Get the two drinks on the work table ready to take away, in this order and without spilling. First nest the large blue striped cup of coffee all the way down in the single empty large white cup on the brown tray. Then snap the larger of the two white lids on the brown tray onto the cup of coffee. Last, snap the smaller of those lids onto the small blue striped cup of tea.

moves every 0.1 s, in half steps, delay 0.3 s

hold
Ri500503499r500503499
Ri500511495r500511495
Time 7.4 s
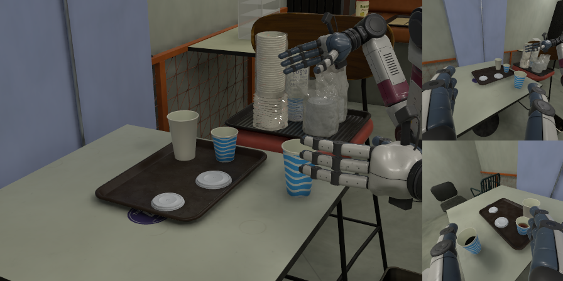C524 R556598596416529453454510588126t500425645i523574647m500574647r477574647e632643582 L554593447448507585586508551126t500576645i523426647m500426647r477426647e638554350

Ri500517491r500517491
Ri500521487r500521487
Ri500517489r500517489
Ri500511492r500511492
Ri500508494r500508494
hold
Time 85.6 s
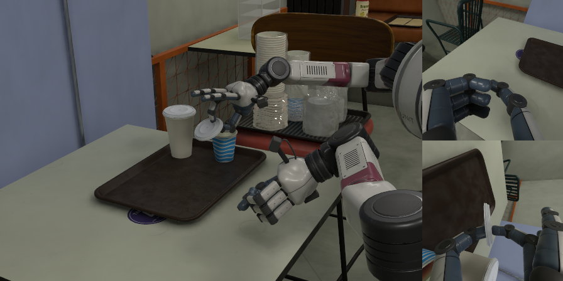C524 R498631583424539448469408476001t500487628i523589640m500505630r477589640e620616625 L516637481415553505506500600000t500500645i523489608m500489608r477489608e563603398

R541526557489530526500
R537528552489532526500 L500502500499498498500
R533528549491530525500
R524522538493522520500
R517514525496516512500
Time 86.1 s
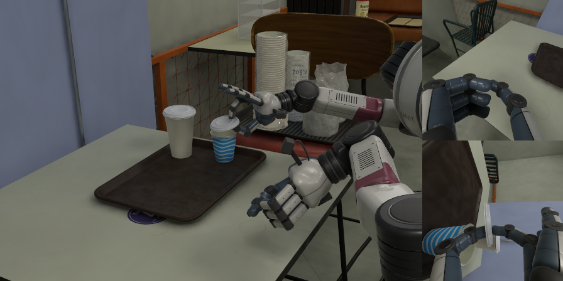C524 R509634598407511464491401495001t500487628i523589640m500505630r477589640e640641604 L520633471415553498497500600000t500500645i523489608m500489608r477489608e566601392

R507508512498508505500
hold
hold
R500500500
hold
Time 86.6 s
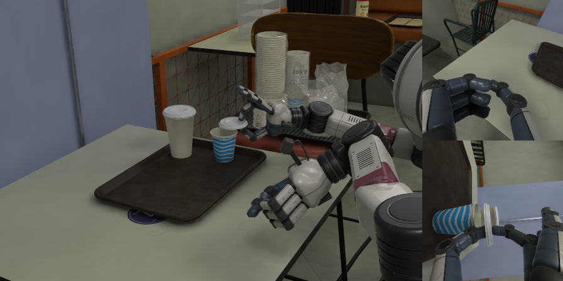C524 R515639607402495481505400501001t500487628i523589640m500505630r477589640e643655586 L520634471415553497497500600000t500500645i523489608m500489608r477489608e566601393

hold
hold
R502498499
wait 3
R500510500
R500520500
R500524500
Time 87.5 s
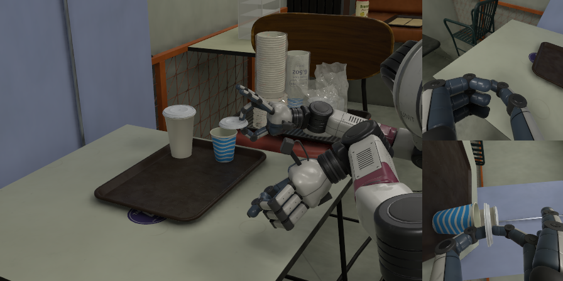C524 R515639607402495481505400501001t500487628i523589640m500505630r477589640e644654586 L520634471415553497497500600000t500500645i523489608m500489608r477489608e566601393

R499522498
R500514500
Rt500501500r500499500
Rm500499500r500499500
Rt500499500m500501500r500501500
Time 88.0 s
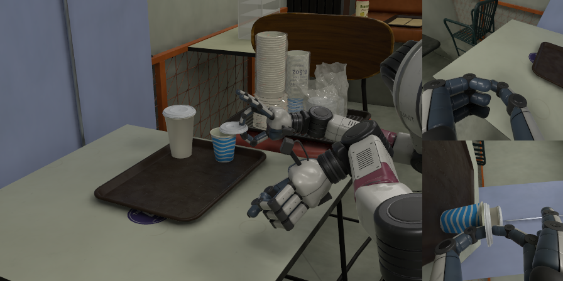C524 R515643607402495481505400501001t500487628i523589640m500505630r477589640e643657583 L520634471416553497497500600000t500500645i523489608m500489608r477489608e566601393

Rt500498500m500502500
Rt500496499m500503499
Rt500495500m500504500
Rt500488500i500507495m500515500r500504497
Rt500482502i500510493m500522500r500508494
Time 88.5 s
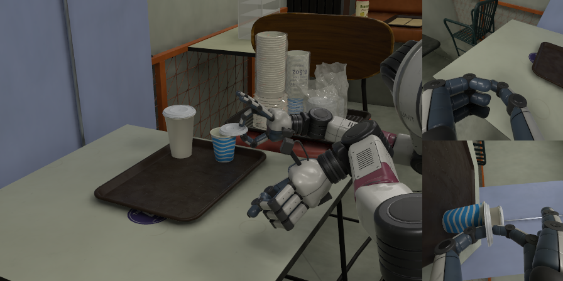C524 R515643607402495481505400501003t500486629i523589640m500506631r477590639e643657583 L520634471416553497497500600000t500500645i523489608m500489608r477489608e566601393

Rt500486501i500511492
Rt500492501i500507494
Ri500504496r500504497
R500502500501500493500i500503497r500504496
R498504501503500486500t500500499r500504496
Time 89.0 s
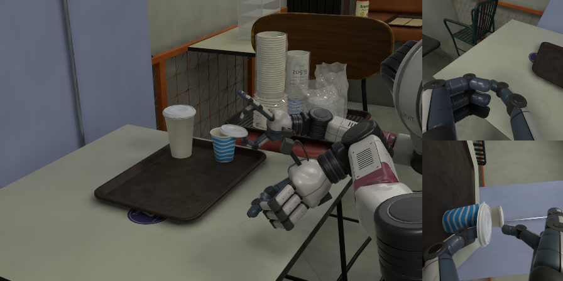C524 R515643607402495481505400501037t500471630i523598633m500525630r477595636e643657583 L520634471416553497497500600000t500500645i523489608m500489608r477489608e566601393

R498504501504500479500i500504496
R498506501505502474500r500502498
R499504498503500477500i500504496
R499504498503500481500i500504496
Ri500504496
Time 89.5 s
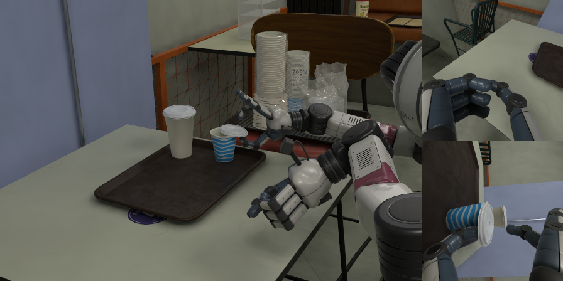C524 R515644607402506482494400499044t500468629i523599633m500530630r477597634e647647594 L520634471416553497497500600000t500500645i523489608m500489608r477489608e566601393

Re504480516
hold
hold
Ri500506494
R507500501
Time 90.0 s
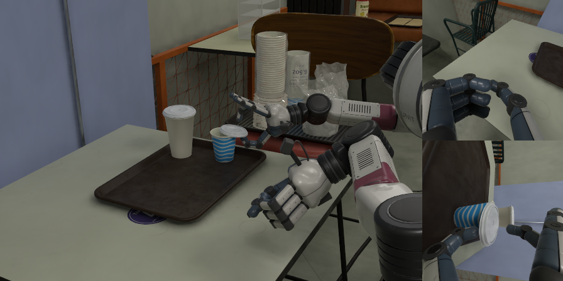C524 R514645607403517482483401497044t500468629i523598633m500530630r477596635e649638601 L520634471416553497497500600000t500500645i523489608m500489608r477489608e566601393

R523498503i500504496
R532496504i500504496
R535498505
R526496505499500503500i500504496
R514492503498500510500
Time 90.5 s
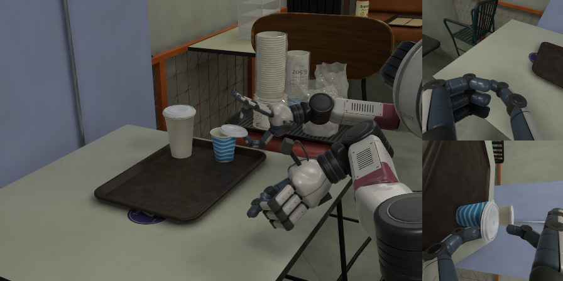C524 R517645608403517482483401497044t500468629i523599633m500530630r477596635e651638600 L520634471416553497497500600000t500500645i523489608m500489608r477489608e566601393

R507486501497500519500
R507482501495500526500
R507482501495500526500i500504496
R506486500496500521500
R498490501497500514500
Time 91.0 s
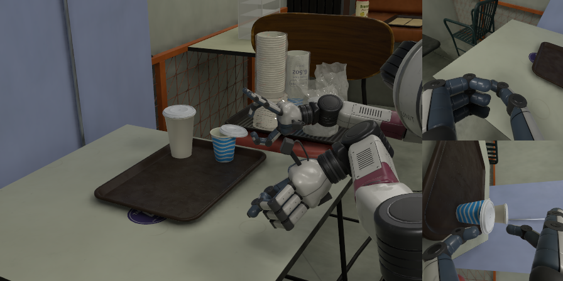C524 R522643609402508482492400498044t500468629i523598633m500530630r477596635e653644591 L520634471416553497497500600000t500500645i523489608m500489608r477489608e566601393

R488496498
R481498497i500506494
R483500496
R486498497i500504496
R488500498i500504496
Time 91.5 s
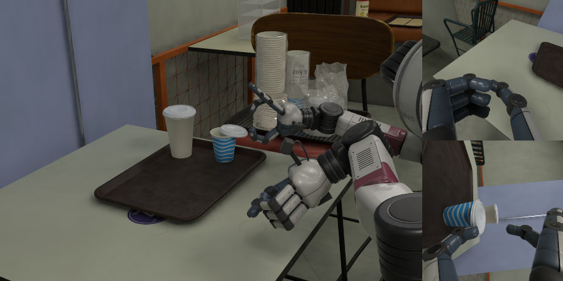C524 R522640608402494482506400501044t500468629i523598633m500530630r477596635e648654581 L520634471416553497497500600000t500500645i523489608m500489608r477489608e566601393

R488500498
R488500498i500504496
R487498499
R487498499
R488500498
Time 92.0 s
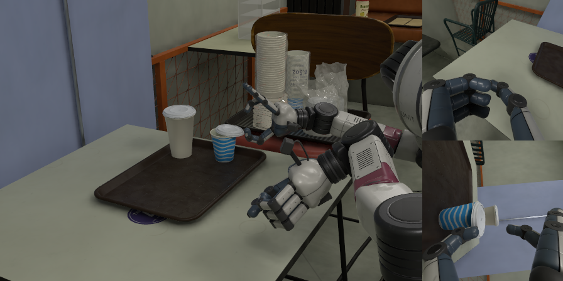C524 R518639608402494482506400501044t500468629i523598633m500530630r477596635e646655583 L520634471416553497497500600000t500500645i523489608m500489608r477489608e566601393

R488500498i500504496
R490498498
hold
Ri500506494
hold
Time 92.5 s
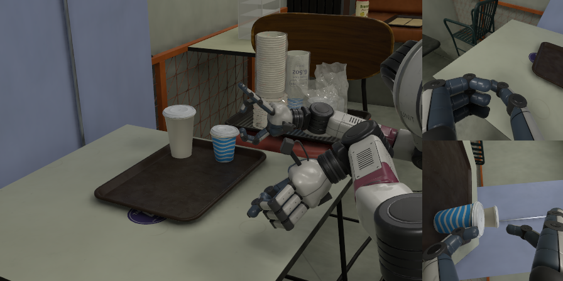C524 R515639607402494482506400501044t500468629i523598633m500530630r477596635e644655585 L520634471416553497497500600000t500500645i523489608m500489608r477489608e566601393

Ri500504496
R500498500t500504500m500496500r500507494
R507486501501498493500t500506499i500503498m500493498r500506495
R512470504504498483500t500504500i500504496m500497500r500506494
R509454505507496469500t500506499i500503497m500493498r500503497
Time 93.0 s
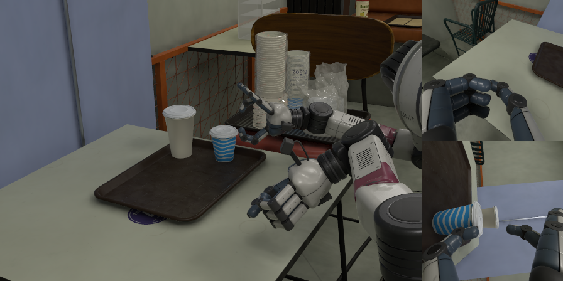C524 R515639607402494482506400501044t500468629i523599633m500530630r477596635e644655585 L520634471416553497497500600000t500500645i523489608m500489608r477489608e566601393

R496448502509492459500t500510497i500498502m500485494r500499501
R485464495511482454500t500501500i500501499m500497500r500503497e490328628
R478484494515476453500t500497501i500502499m500506503
R474496495517474452500
R471500497520472453500e418436558
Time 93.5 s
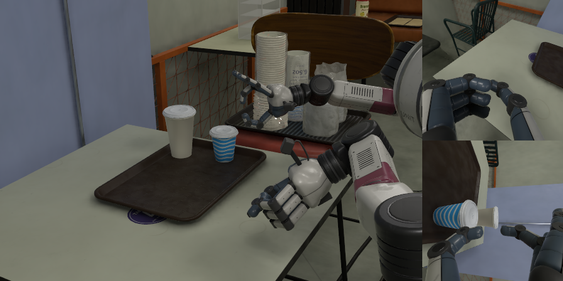C524 R516630608404519477482402495022t500477627i523601631m500517627r477598634e650631606 L520634471415553497497500600000t500500645i523489608m500489608r477489608e566601393

R473504498520472453500e404456546
R473506498521474452500r500506494e399468537
R477510497525474455500e396464530
R479510496528474458500r500504496e394470522
R483514496530474457500r500504496e396466515
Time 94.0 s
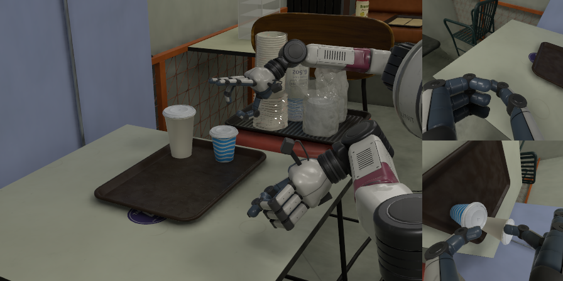C524 R510631606429561463447420471035t500473629i523602629m500526631r477598633e632606625 L520634471416553497497500600000t500500645i523489608m500489608r477489608e565602393

R483514496533474458500e395458509
R485520495534474458500r500504496e397464501
R488522496535476460500e400468494
R490528498537480463500
R492532497536484466500r500504496
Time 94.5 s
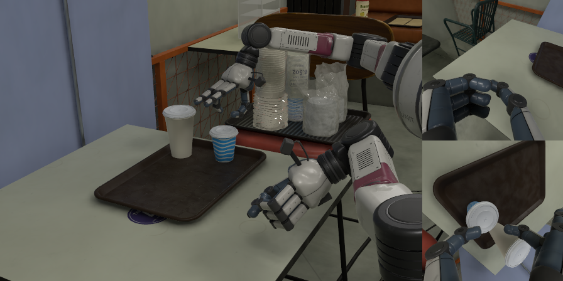C524 R505635605467590471434456439036t500472629i523603629m500526631r477598633e606597630 L520634471415553497497500600000t500500645i523489608m500489608r477489608e565602393

R496526495531488474500
R499520498521492483500
R499510498511496491500r500504496
hold
hold
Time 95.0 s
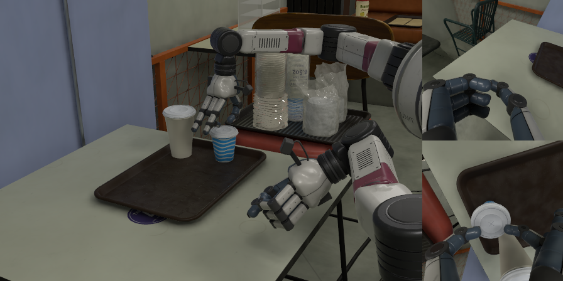C524 R504642605497600497437496422036t500472629i523603629m500526631r477598633e584590627 L520634471416553497497500600000t500500645i523489608m500489608r477489608e565602393

hold
R501508502r500504496
R503516503
R503518503
R501514502
R498512501
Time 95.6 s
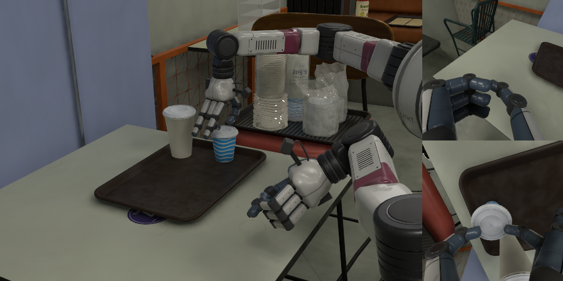C524 R504644605500600500438500421036t500472629i523603629m500526631r477597634e581589626 L520634471416553497497500600000t500500645i523489608m500489608r477489608e565602393

R501516502r500504497
R501522502
R501524502
Rt500499503r500504496
Rm500502504
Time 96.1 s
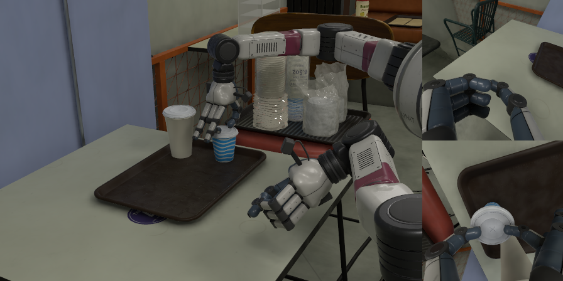C524 R505646605499600500438500421035t500473628i523603629m500525629r477597634e581589626 L520634471415553497497500600000t500500645i523489608m500489608r477489608e565602393

R501520502t500500502m500500502
Rt500502502i500496504m500496501r500501499
Rt500504501i500494505m500493500r500497502
R499522503i500494505m500494500r500495504
R499522503t500502502i500494505m500498501r500494504
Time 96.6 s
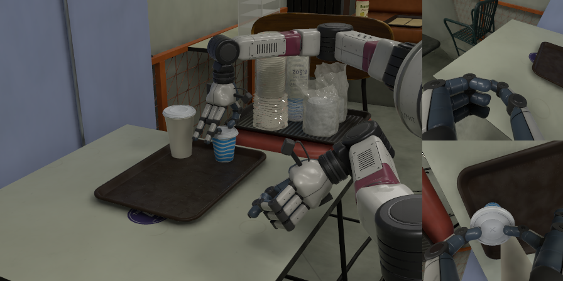C524 R505646605499600500438500421034t500473627i523603629m500525628r477599633e581589626 L520634470416553497497500600000t500500645i523489608m500489608r477489608e565602393

R498522501t500499503i500494505m500502503
Ri500493505m500504504r500501499
Rt500497504i500499501m500505504r500505496
R501520502t500496504i500503498m500506504r500508494
Ri500504497r500509494
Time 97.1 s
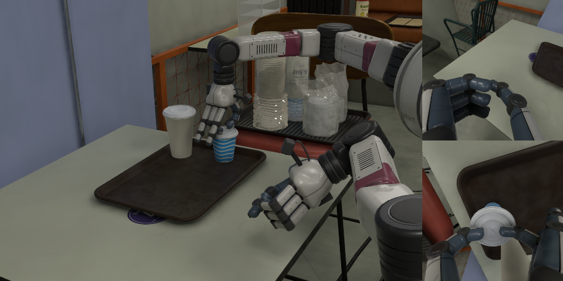C524 R504647605500600501438500421023t500477624i523595636m500518626r477589640e581589626 L520634470415553497497500600000t500500645i523489608m500489608r477489608e565602393

Ri500504497m500507504r500509493
R501506502i500504497m500507505r500508494
R501488502i500505496r500507495
R501458502r500506495
R500430500t500497502i500503498
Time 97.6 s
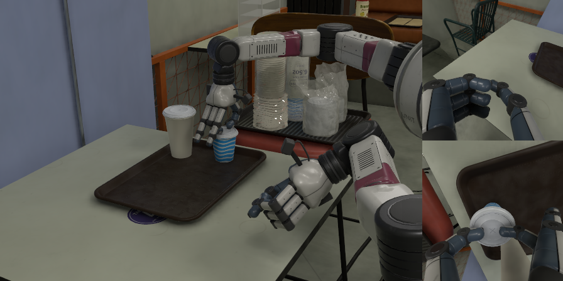C524 R504647605499600500438500421023t500478624i523594636m500518625r477592638e581589626 L520634471415553497497500600000t500500645i523489608m500489608r477489608e565602393

R506422493498502501500t500497503i500502498m500503502r500504497
R509428485497504503500t500493506i500503498m500508505
R517444473490508508500t500489508i500504496m500512508r500504496
R526460463483512516500t500489507m500511507r500504497
R531470455480514519500t500492504m500507503
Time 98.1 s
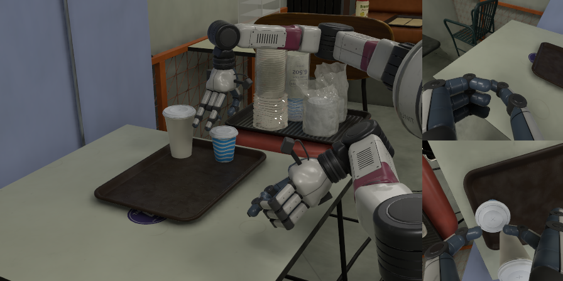C524 R505635605499600499438499422034t500473629i523599633m500525631r477597634e581589626 L520634471415553497497500600000t500500645i523489608m500489608r477489608e565602393

R533472450479516522500i500501499m500503501
R536472446479516522500e553536508
R537472448479516522500e552540506
R536474451478514520500
R532476452480514519500
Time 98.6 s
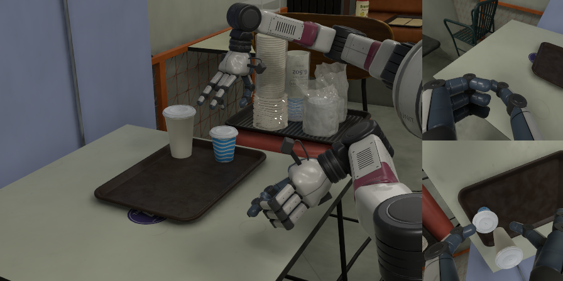C524 R511623595484598487431479430059t500461637i523602629m500538639r477602629e591593629 L520634471415553497497500600000t500500645i523489608m500489608r477489608e565602393

R526482463482510514500
R517490473487506510500
R507496486493504505500
hold
R500500500
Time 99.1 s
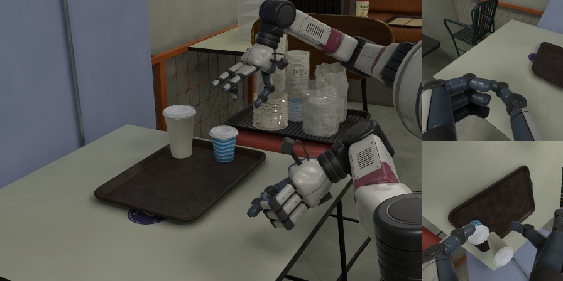C524 R520616582465590474429456445060t500460637i523602629m500538639r477602629e603602629 L520634471415553497497500600000t500500645i523489608m500489608r477489608e565602393

R500500500
hold
hold
hold
hold
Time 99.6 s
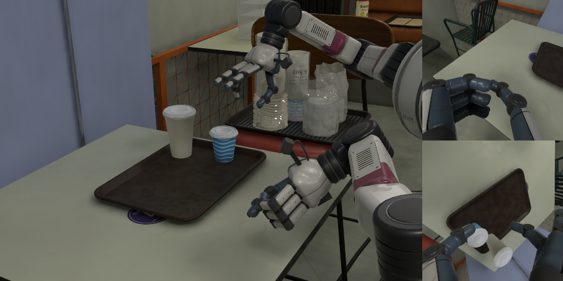C524 R521616581462588472429453448060t500460637i523602629m500538639r477602629e605603629 L520634471415553497497500600000t500500645i523489608m500489608r477489608e565602393

hold
hold
hold
hold
hold
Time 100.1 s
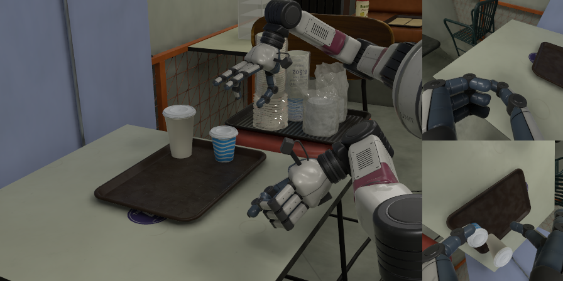C524 R521616581462588472429453447060t500460637i523602629m500538639r477602629e605603629 L520634471415553497497500600000t500500645i523489608m500489608r477489608e565602393

done
